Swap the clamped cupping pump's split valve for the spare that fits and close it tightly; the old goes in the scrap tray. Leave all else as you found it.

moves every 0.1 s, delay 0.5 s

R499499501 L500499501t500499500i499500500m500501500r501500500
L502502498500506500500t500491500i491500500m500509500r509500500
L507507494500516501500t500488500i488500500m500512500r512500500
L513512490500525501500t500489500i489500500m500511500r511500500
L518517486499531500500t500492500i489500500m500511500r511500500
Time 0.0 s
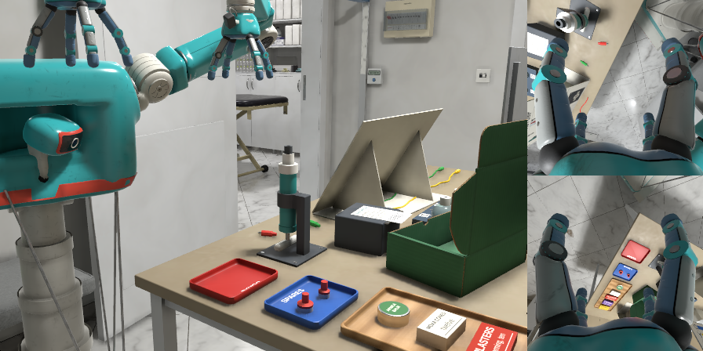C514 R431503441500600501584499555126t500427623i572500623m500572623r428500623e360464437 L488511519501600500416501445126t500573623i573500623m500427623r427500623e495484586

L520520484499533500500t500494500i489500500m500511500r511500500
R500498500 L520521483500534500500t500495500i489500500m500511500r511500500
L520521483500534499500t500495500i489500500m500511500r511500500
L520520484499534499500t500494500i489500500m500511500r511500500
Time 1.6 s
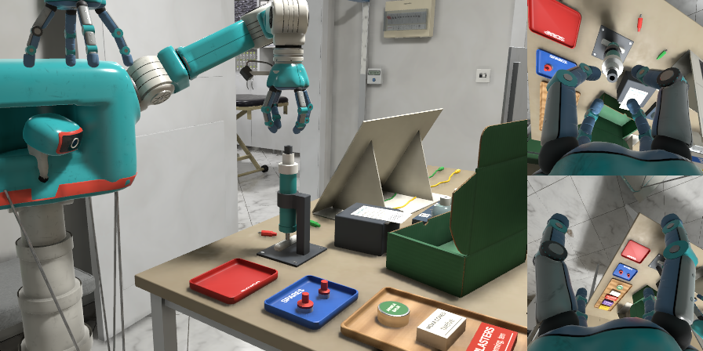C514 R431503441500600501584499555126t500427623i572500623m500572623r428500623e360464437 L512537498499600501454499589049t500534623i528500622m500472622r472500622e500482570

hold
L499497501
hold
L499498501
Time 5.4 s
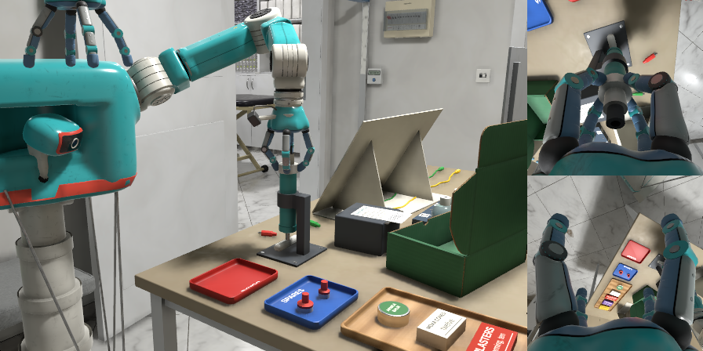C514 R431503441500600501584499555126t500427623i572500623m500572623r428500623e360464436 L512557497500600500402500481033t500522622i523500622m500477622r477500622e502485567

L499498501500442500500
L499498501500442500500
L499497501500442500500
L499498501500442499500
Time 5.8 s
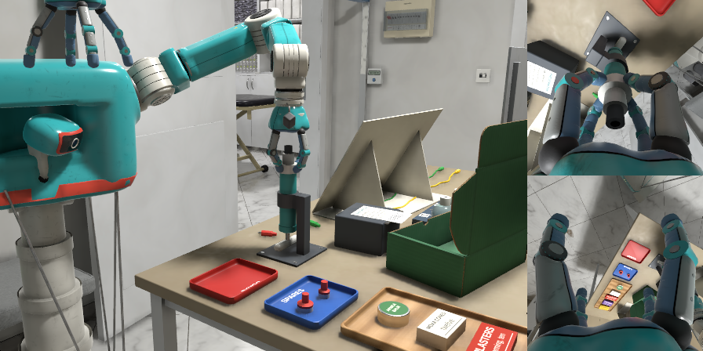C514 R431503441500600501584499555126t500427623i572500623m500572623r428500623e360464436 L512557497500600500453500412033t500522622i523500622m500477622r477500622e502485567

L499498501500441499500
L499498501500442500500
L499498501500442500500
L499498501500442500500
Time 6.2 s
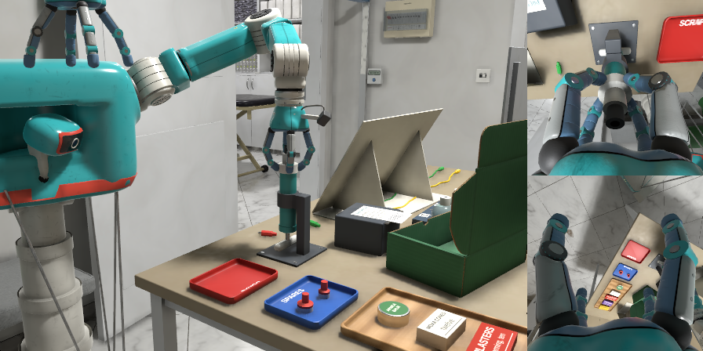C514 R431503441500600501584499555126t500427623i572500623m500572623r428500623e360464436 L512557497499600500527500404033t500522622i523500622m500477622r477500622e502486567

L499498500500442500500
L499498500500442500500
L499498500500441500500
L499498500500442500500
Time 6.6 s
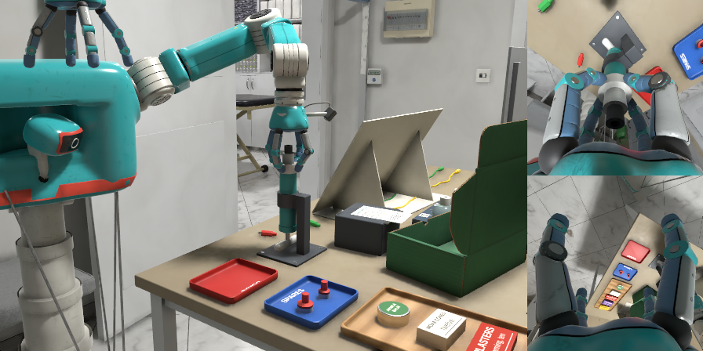C514 R431503441500600501584499555126t500427623i572500623m500572623r428500623e360464436 L512557497500600499596500471033t500522622i523500622m500477622r477500622e502486567

L499498500500443500500
L499498500500448500500
L499498500500457500500
L499498500500474500500
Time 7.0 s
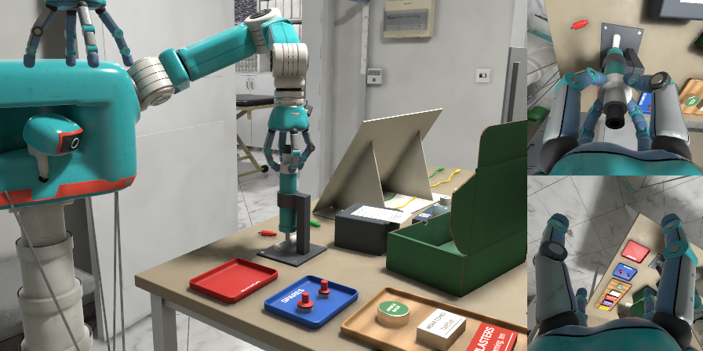C514 R431503441500600501584499555126t500427623i572500623m500572623r428500623e360464436 L512557497500600499589500546033t500522622i523500622m500477622r477500622e502485567

hold
hold
hold
L499498500500502500500t500482491i475500487m500525487r525500487
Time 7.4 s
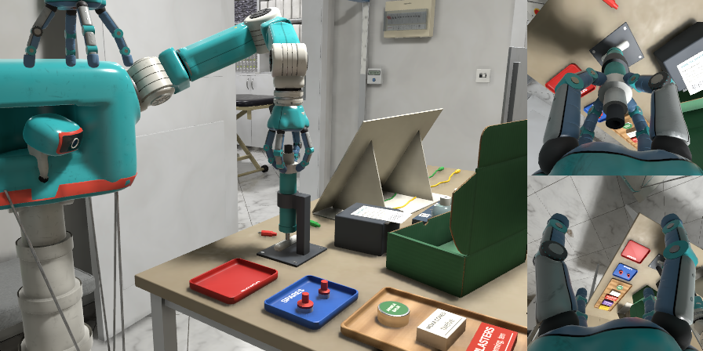C514 R431503441500600501584499555126t500427623i572500623m500572623r428500623e360464436 L512557497500600500528500596033t500523622i523500622m500477622r477500622e502485567

L499498500500507500500t500499500i499500500m500501500r501500500
L499498500500521500500t500501500i501500500m500499500r499500500
L500498500500535500500t500502500i502500500m500498500r498500500
L500499501500546500500t500503500i503500500m500497500r498500500
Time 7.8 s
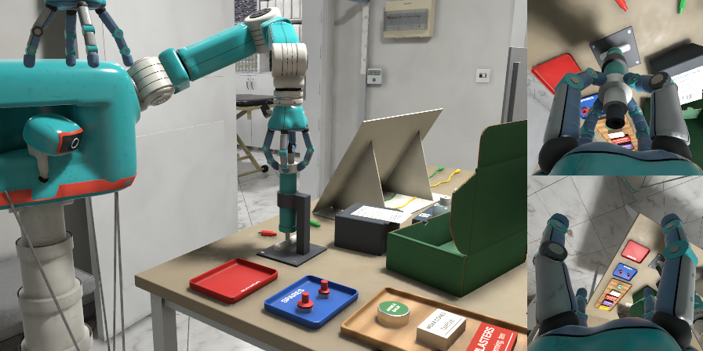C514 R431503441500600501584499555126t500427623i572500623m500572623r428500623e360464436 L512557497500600500525500597033t500523622i523500622m500477622r477500622e502485567

L500499501500552500500t500504500i504500500m500495500r496500500
L499499501500555500500t500505500i505500500m500495500r495500500
L500499501500556500500t500503500e500500500
L500498501500555500500
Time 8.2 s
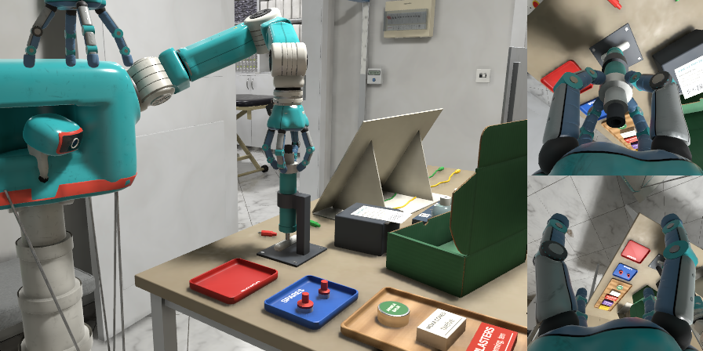C514 R431503441500600501584499555126t500427623i572500623m500572623r428500623e360464436 L512557497500600500552500585038t500526623i525500623m500474623r474500623e502486567

L499498500500555500500
L499499501500555500500
L500499501500555500500
L500498501500555500500e500500499
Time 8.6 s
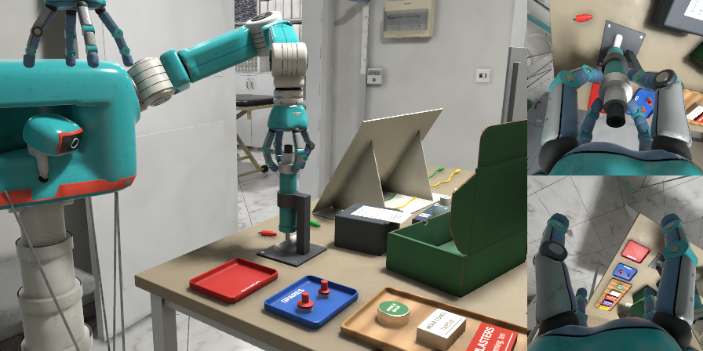C514 R431503441500600501584499555126t500427623i572500623m500572623r428500623e360464436 L512557497500600499600500510048t500531623i530500623m500469623r469500623e503487568

L500498501500555500500
L499498500500556500500
L500499501500556500500
L500499501500555500500
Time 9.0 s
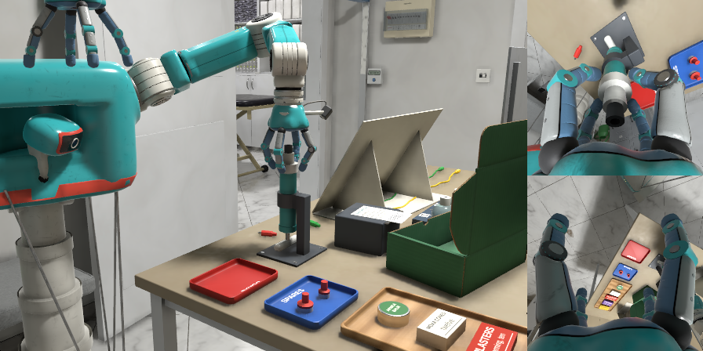C514 R431503441500600501584499555126t500427623i572500623m500572623r428500623e360464436 L512557497500600500580500441049t500531623i531500623m500469623r469500623e503488568

L499499501500555500500e500499499
L499498501500555500500
L499498500500556500500
L500499501500556501500
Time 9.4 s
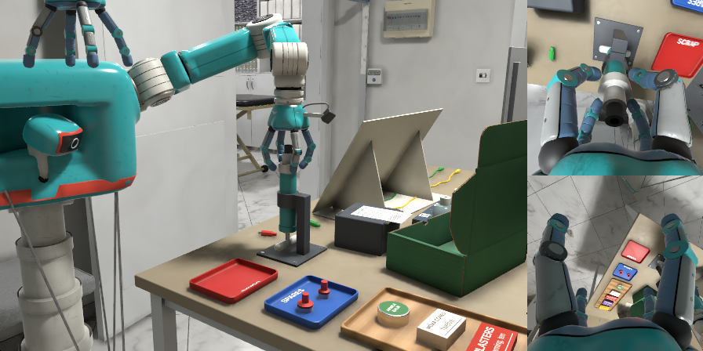C514 R431503441500600501584499555126t500427623i572500623m500572623r428500623e360464437 L512557497500600500509500400049t500531623i531500623m500469623r469500623e503489568

L500499501500555501500
L500498501500555500500e500500499
L499498500500555500500
L499498500500556500500
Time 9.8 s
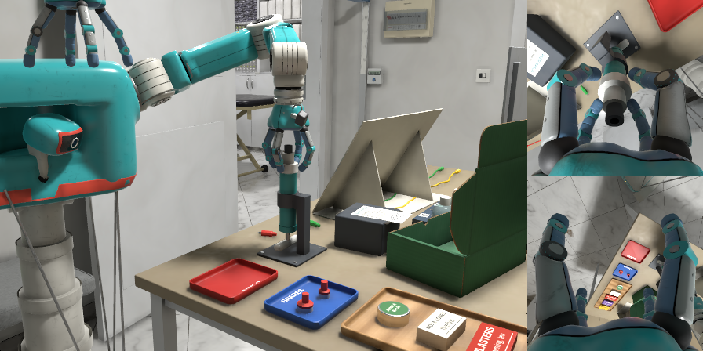C514 R431503441500600501584499555126t500427623i572500623m500572623r428500623e360464436 L512557497500600500424500435049t500531623i531500623m500469623r469500623e504489568

L500499501500556500500
L500499501500555500500
L499499501500554500500e500500500
L499499501500549500500
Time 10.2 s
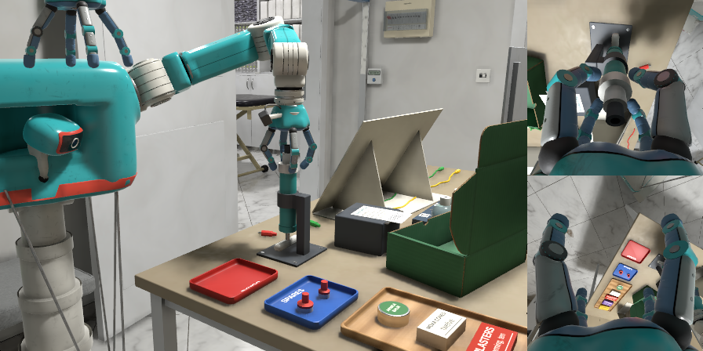C514 R430503441500600501584499555126t500427623i572500623m500572623r428500623e360464436 L512556497500600500401500513049t500531623i531500623m500469623r469500623e504490568

L499498500500541500500
L500498500500524500500
hold
L499499501500501500500
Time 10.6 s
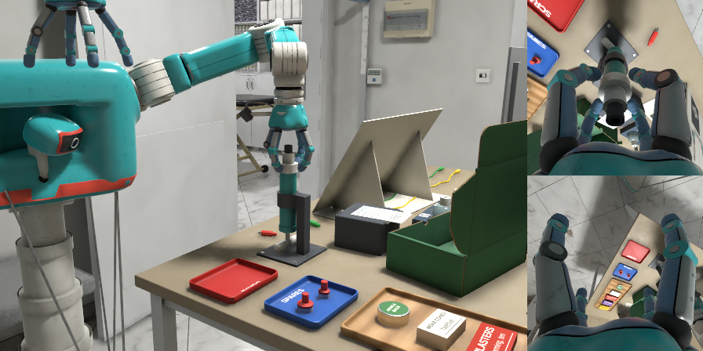C514 R431503441500600501584499555126t500427623i572500623m500572623r428500623e360464436 L512556497500600500442500582049t500531623i531500623m500469623r469500623e504491569

L499499501
Lt500496500i497500500m500504500r503500500
L500499501500497500500t500495500i496500500r504500500
L500499500500495500500t500495500i496500500m500504500
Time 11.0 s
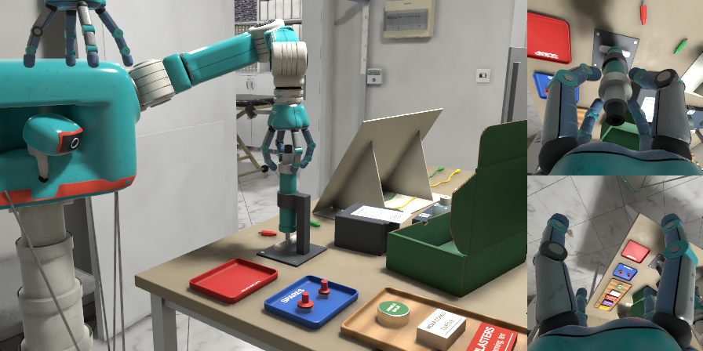C514 R431503441500600501584499555126t500427623i572500623m500572623r428500623e360464436 L512556497500600500469500595049t500531623i531500623m500469623r469500623e504491569

L499498500500494500500t500495500i496500500m500504500r504500500
L499498501500491500500t500495500i496500500m500504500r504500500
L500498501500478500500t500501500i496500500m500504500r504500500
L500499500500465500500i496500500m500499500r504500500e499496499
L499499500500455499500t500496499i497500499m500503499r502500499
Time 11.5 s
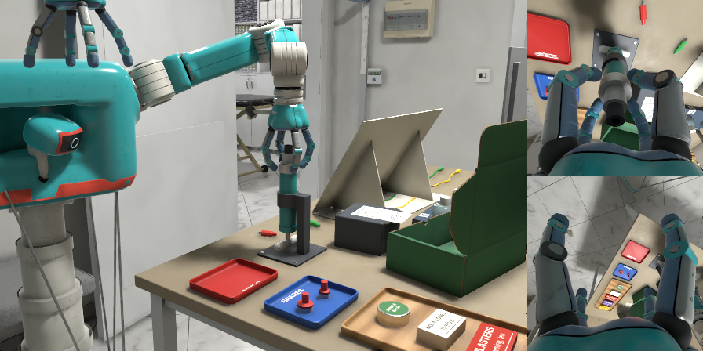C514 R431503441500600501584499555126t500427623i572500623m500572623r428500623e360464436 L512557497500600500466500594042t500527623i529500623m500472623r471500623e504491569

L499498501500448499500t500490497i491500497m500509497r509500497
L500498501500446500500t500487495i486500494m500515494r514500494
L500498501500445500500t500491497i489500496m500513496r512500496
L500498501500445499500m500512496e499497499
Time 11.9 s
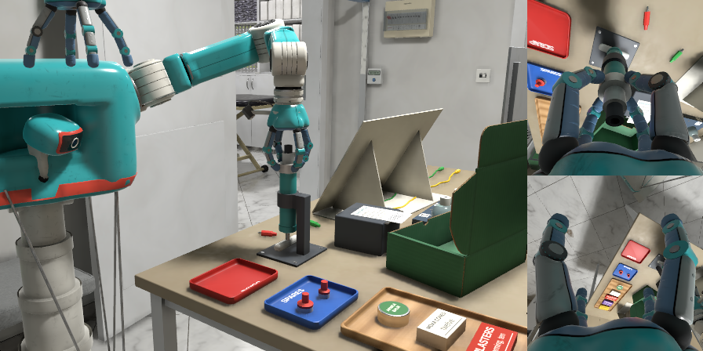C514 R431503441500600501584499555126t500427623i572500623m500572623r428500623e360464436 L512556497500600500437500578039t500526623i526500623m500474623r474500623e504491568

L500498501499445499500i489500496m500511496
L500498501499445500500
L500498501500445500500
L499498501500445500500e499497499
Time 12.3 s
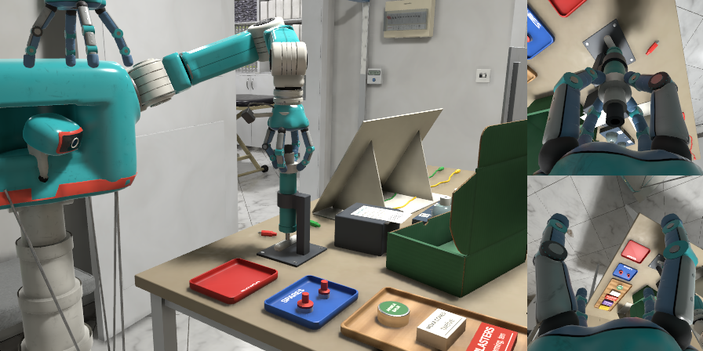C514 R431503441500600501584499555126t500427623i572500623m500572623r428500623e360464436 L512557497500600501400500509035t500524623i524500623m500475623r476500623e504491568

L499498501500445499500t500490496i488500495m500513495r512500495
L499498501500445499500t500491497i489500496m500511496r511500496
L499498501500445500500e499497499
L499498501500445500500
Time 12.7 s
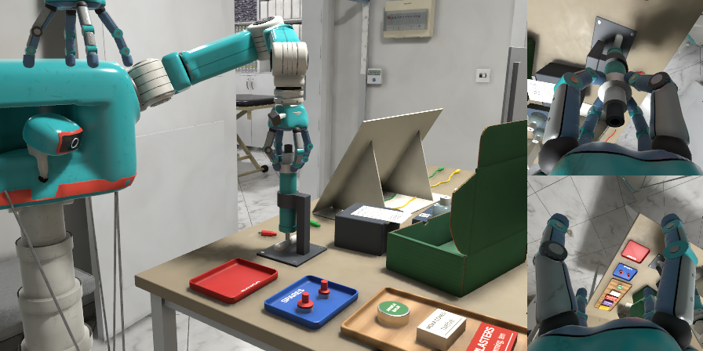C514 R431503441500600501584499555126t500427623i572500623m500572623r428500623e360464436 L512556497499600500420500440035t500524623i524500623m500476623r475500623e504490568

L499498501500445500500
L499498501500445500500
L499498501500445500500e498495499
L499498501500445499500
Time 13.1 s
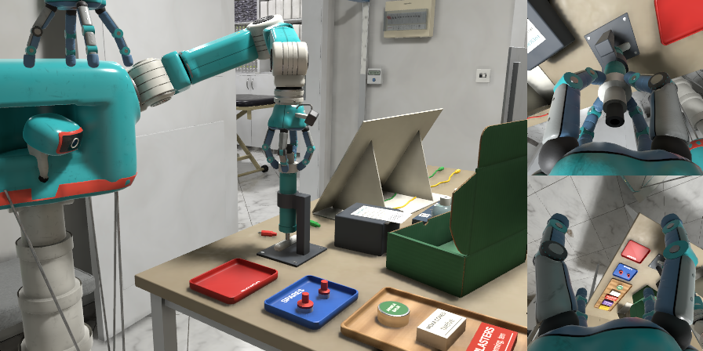C514 R431503441500600501584499555126t500427623i572500623m500572623r428500623e360464436 L512556497500600500491500400035t500524623i524500623m500475623r476500623e503489568

L499498501500445499500
L499498501500445500500
L499498500500445500500
L499498500500445500500
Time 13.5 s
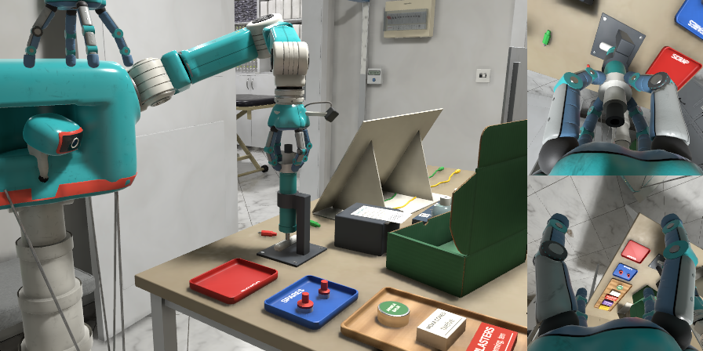C514 R431503441500600501584500555126t500427623i572500623m500572623r428500623e360464436 L512556497499600499575500434035t500524623i524500623m500475623r476500623e503488568

L499498500500445500500e498494498
L499498500500445500500
L499498500500447500500
L499498500499452500500t500490496i489499496m500512495r511499496
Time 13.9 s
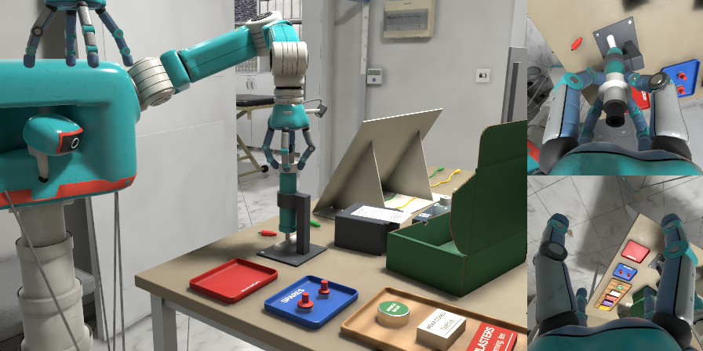C514 R431503441500600501584499555126t500427623i572500623m500572623r428500623e360464436 L512556497500600500600500501035t500524623i524500623m500475623r476500623e503487568

L499498500500459500500i490499496m500511496r510499496
L499498500500476500500i490499496r510499496
L499498500500492500500i490499496r510499496
Li489499496m500512495r511499496
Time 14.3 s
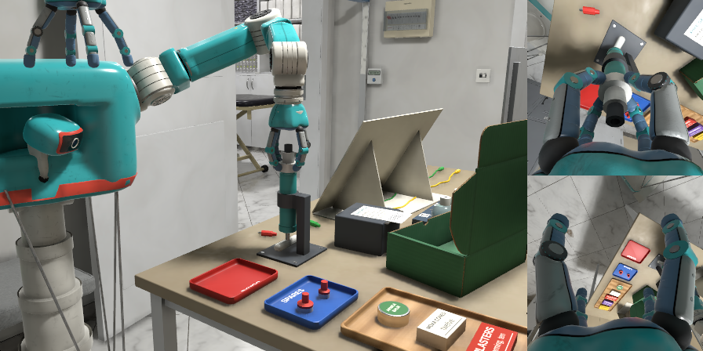C514 R431503441500600501584499555126t500427623i572500623m500572623r428500623e360464436 L512556497500600500567500575035t500524623i524500623m500476623r476500623e502486567

Lt500489495i487499495m500514494r513499495
Lt500493497i492499497m500508497r508499497
L499498500500502500500t500498499i497500499m500503499r503500499
L499498500500507500500t500501500i501500500m500499500r499500500
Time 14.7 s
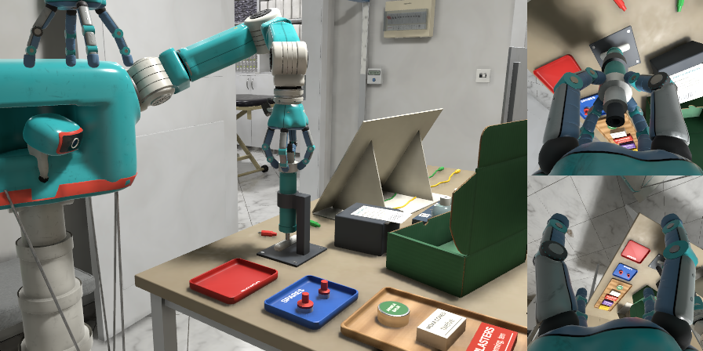C514 R431503441500600501584499555126t500427623i572500623m500572623r428500623e360464436 L512556497500600500524500597035t500524623i524500623m500476623r475500623e502486567

L499499500500520500500t500502500i502500500m500498500r498500500
L499499501500535500500t500503500i503500500m500497500r497500500e500500501
L500498501500546500500t500504500i504500500m500496500r496500500
L500498501500553500500t500505500i505500500m500495500r495500500
L500499501500555500500m500497500r497500500
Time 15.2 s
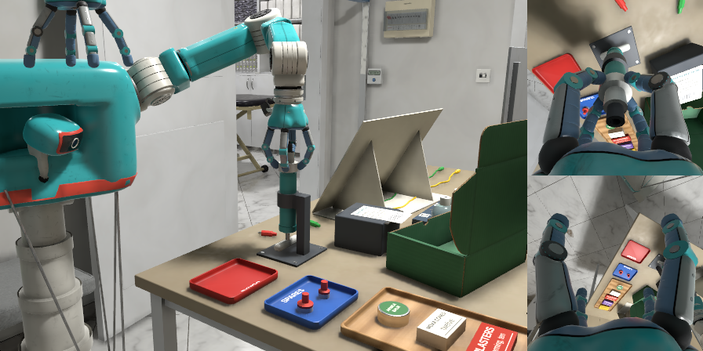C514 R431503441500600501584499555126t500427623i572500623m500572623r428500623e360464436 L512556497500600500527500596036t500525623i525500623m500475623r475500623e502486567

L500499501500555500500m500498500e500501501
L500499501500556500500
L499499501500556500500
L500499501500555500500
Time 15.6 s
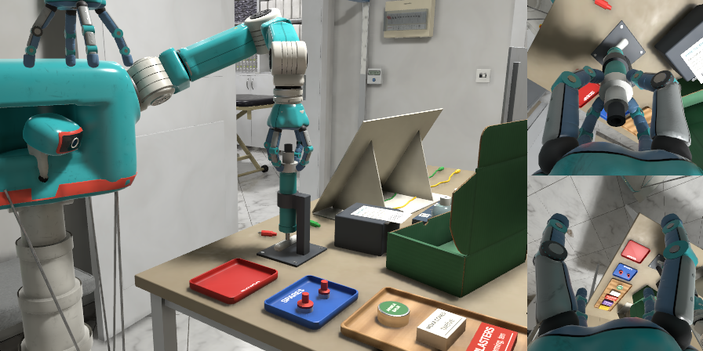C514 R431503441500600501584499555126t500427623i572500623m500572623r428500623e360464436 L512556497500600500581500559045t500530624i529500623m500471623r470500623e502486568

L500498501500555500500t500499499e500500500
L499498500500556500500
L499498500500556500500
L500499501500556500500
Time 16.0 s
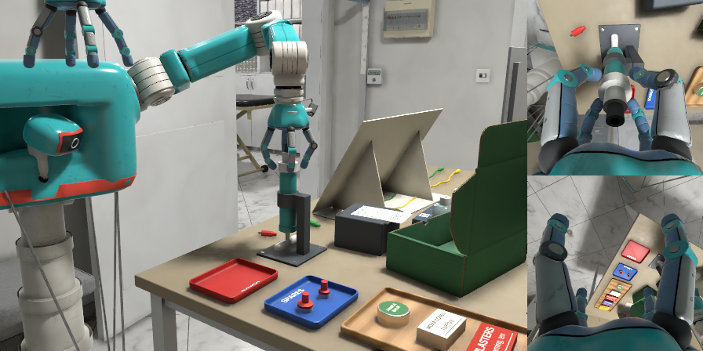C514 R430503441500600501584499555126t500427623i572500623m500572623r428500623e360464436 L512556497500600500598500478049t500532624i531500623m500469623r469500623e503487568

L500499501500556501500
L499499501500555501500e500500499
L499498500500555500500
L500498500500556500500
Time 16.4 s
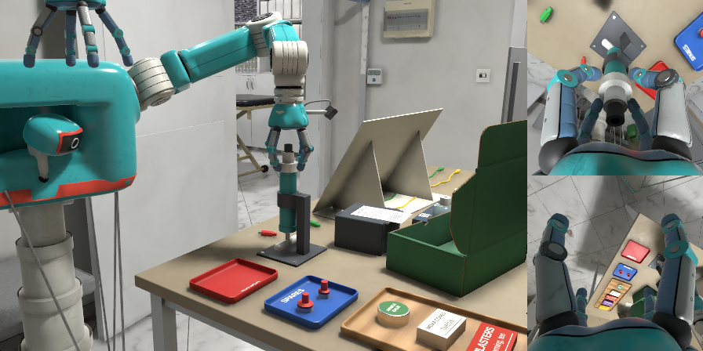C514 R430503441500600501584499555126t500427623i572500623m500572623r428500623e360464436 L512556497500600500557500418048t500531623i531500623m500469623r469500623e503488568

L500499501500556500500
L500499501500556500500
L499499501500556500500e500499500
L499499501500556500500
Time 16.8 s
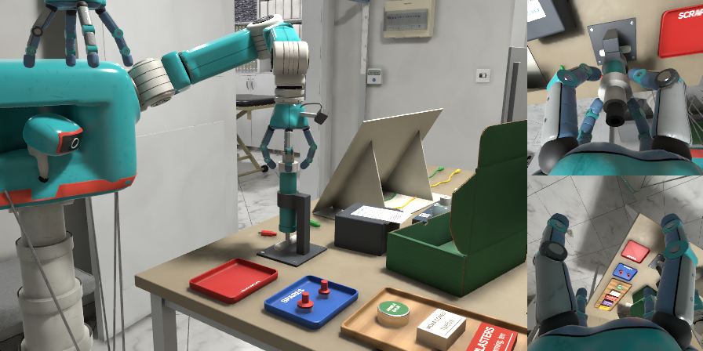C514 R431503441500600501584499555126t500427623i572500623m500572623r428500623e360464436 L512556497499600500467500406048t500531623i531500623m500469623r469500623e503489568

L499498500500556500500
L500499501500555500500
L500499501500555500500
L499499501500556500500e500500499
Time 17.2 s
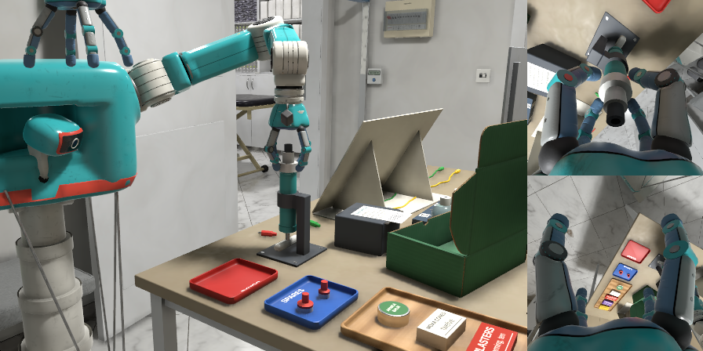C514 R431503441500600501584499555126t500427623i572500623m500572623r428500623e360464437 L512556497500600501412500453048t500531623i531500623m500469623r469500623e504490568

L499498500501555500500
L499498500501549500500
L500499501500541501500
L500499501500524501500
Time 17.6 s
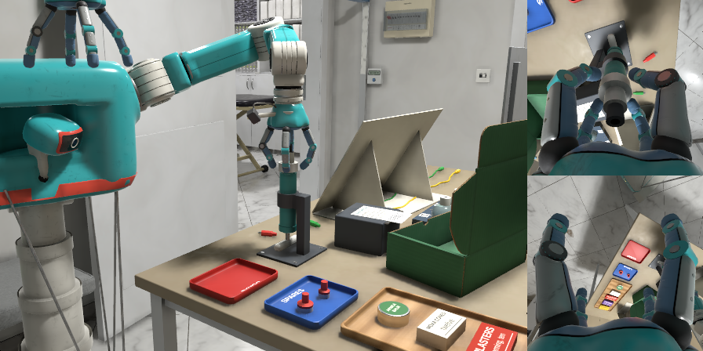C514 R431503441500600501584499555126t500427623i572500623m500572623r428500623e360464436 L512556497500600500406500535048t500531623i531500623m500469623r469500623e504491569

L500499501500508500500
L499498500
hold
Lt500497500i496500500m500504500r504500500
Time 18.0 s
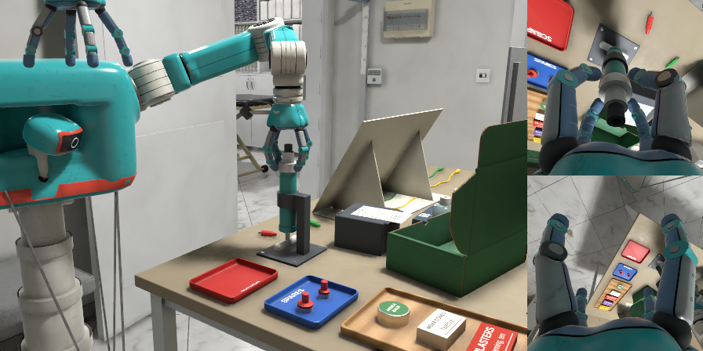C514 R431503441500600501584499555126t500427623i572500623m500572623r428500623e360464436 L512556497501600500458500591048t500531623i531500623m500469623r469500623e504491569

L500498501500498500500r505500500
L500499500500495500500t500496500i496500500m500505500
L500499500500493500500t500496500i496500500m500505500r505500500
L499499501500491500500i496500500m500505500r505500500
